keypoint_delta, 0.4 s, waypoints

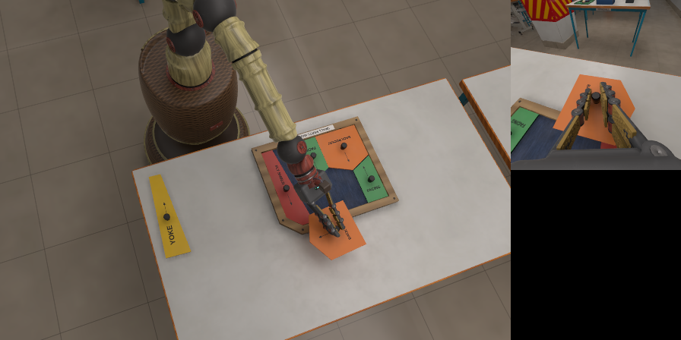R 308 1233 309, 53 56 -64, -77 1 -63, 18. Base. Camera 1346, 5 93 36, 100 -6 0

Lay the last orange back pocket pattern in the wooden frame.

R554499564410501441429501480 B500500500
